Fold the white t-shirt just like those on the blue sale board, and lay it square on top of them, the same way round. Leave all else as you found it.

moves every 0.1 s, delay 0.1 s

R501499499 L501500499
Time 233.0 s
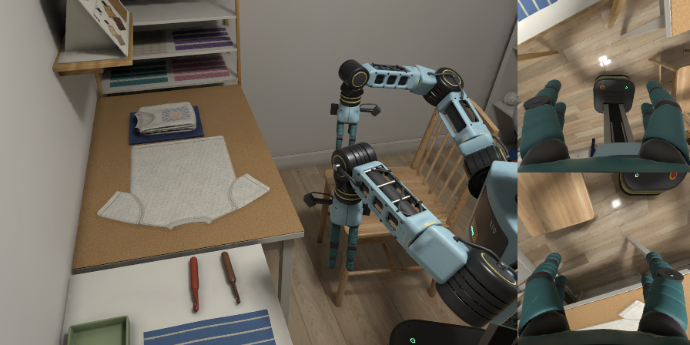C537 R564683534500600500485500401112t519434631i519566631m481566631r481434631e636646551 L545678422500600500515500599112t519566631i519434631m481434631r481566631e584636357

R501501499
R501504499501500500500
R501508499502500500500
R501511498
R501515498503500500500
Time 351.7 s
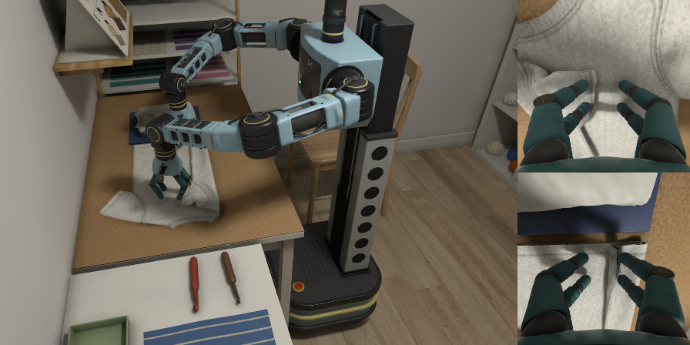C537 R432708573509600502597491523040t519472631i519528631m481528631r481472631e467635635 L432708500499600500400499509040t519528631i519472631m481472632r481528631e499636467

R489500497499500504500 L487500501500501502500
R488499497499500504500 L487499501500501502500
R488499497 L487499501500501502500
R488499497499500504500 L487499501500501502500
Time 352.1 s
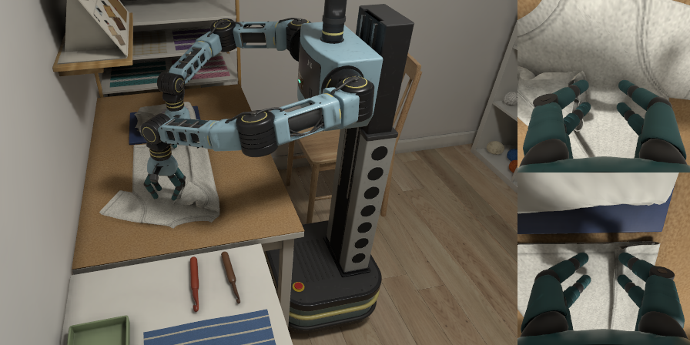C537 R428708572505600501597495523040t519472631i519528631m481528631r481472631e466635634 L427708501498600500401498510040t519528631i519472631m481472631r481528631e498637471

R488499497 L488499500500501502500
R488499497499500504500 L488499500500501503500
R488498497 L490498500500502503500
R489497497 L491497500
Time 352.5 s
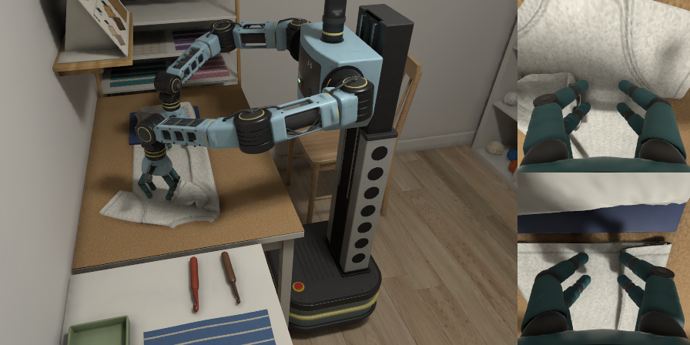C537 R424708571502600501597498523040t519472631i519528631m481528631r481472631e466635632 L423708501496600500401496511040t519528631i519472631m481472631r481528631e496637475

R489494498 L492494500499502502500
R490490498500500501500 L493490501499502502500
R490487498 L493487501500502503500
R491485497 L495485500
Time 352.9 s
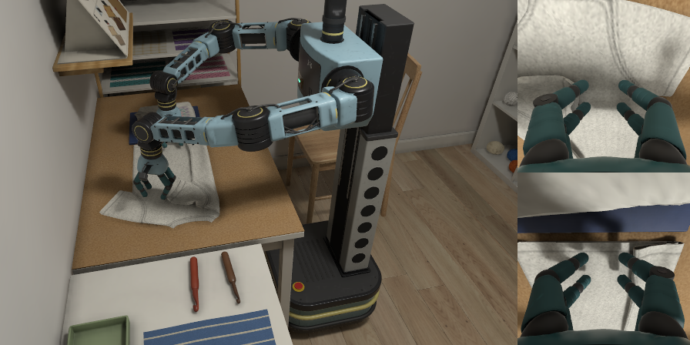C537 R420706570500600500597500523040t519472631i519528631m481528631r481472631e465635630 L420707501494600500401494513040t519528631i519472631m481472632r481528631e495637477

R492486498 L496486500500501502500
R494487498 L497487499
R495490498 L498490500500501501500
R497493499 L499493500
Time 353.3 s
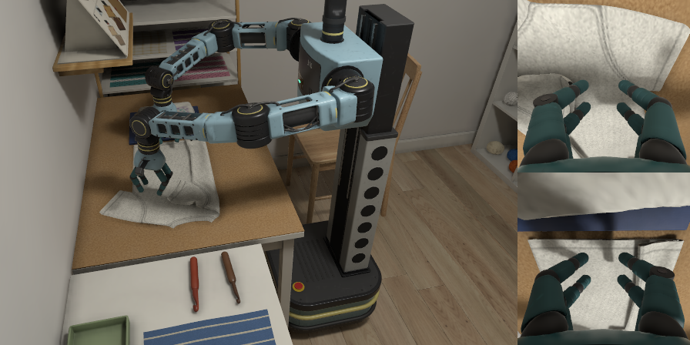C537 R417702569500600500597500523040t519472631i519528631m481528631r481472631e465634628 L418702501492600500401492515040t519528631i519472631m481472632r481528631e495635478

hold
hold
hold
hold
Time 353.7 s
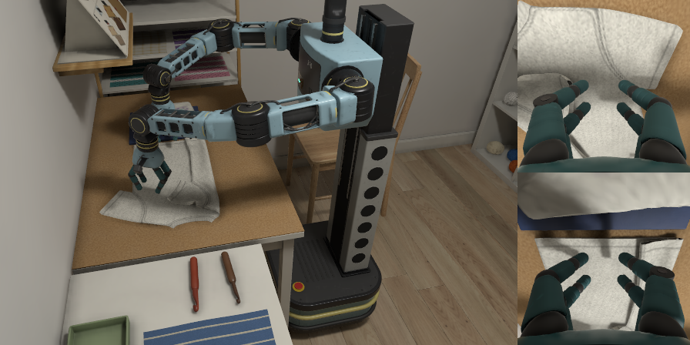C537 R416701569500600500597500523040t519472631i519528631m481528631r481472631e465633627 L417701501491600500402491515040t519528631i519472631m481472631r481528631e495635478

hold
L502499500
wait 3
B506500500
B517500500
B530500499
B538500498
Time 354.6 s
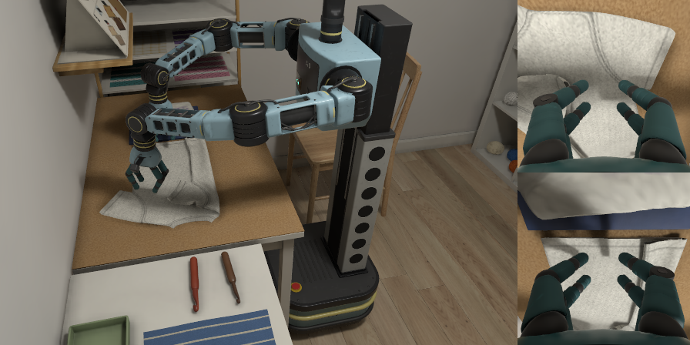C537 R413700568499600500597501523040t519472631i519528631m481528631r481472631e462633627 L414700500491600500402491515040t519528631i519472631m481472631r481528631e492635477

B543500498
L502499500 B544499499
B540499499
B532500499
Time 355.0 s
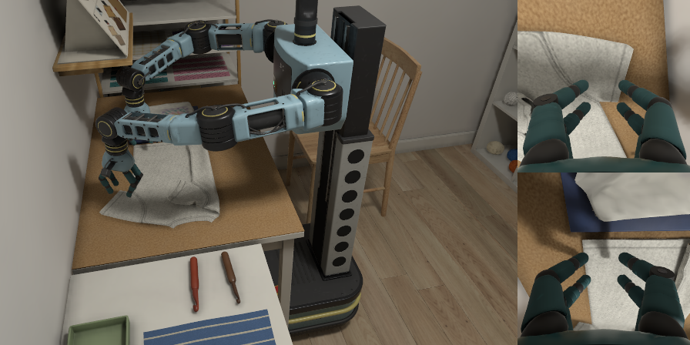C537 R394701564500600500597500522040t519472631i519528631m481528631r481472631e445633623 L395701497491600500402492516040t519528631i519472631m481472631r481528631e475635474

B521500499
B509500500
hold
hold
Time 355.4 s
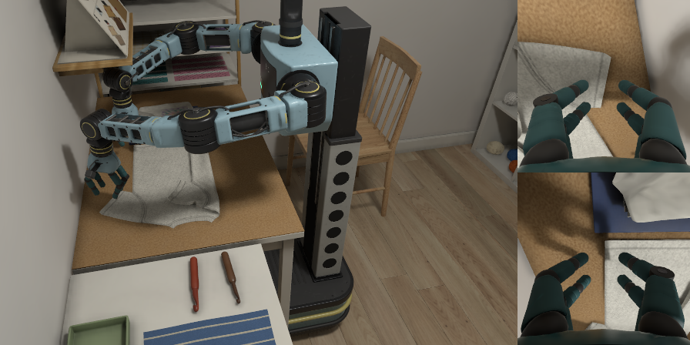C537 R387701563500600500598500522040t519472631i519528631m481528631r481472631e436633622 L387701495492600500402492516040t519528631i519472631m481472632r481528631e465634471

hold
R499501499
hold
hold
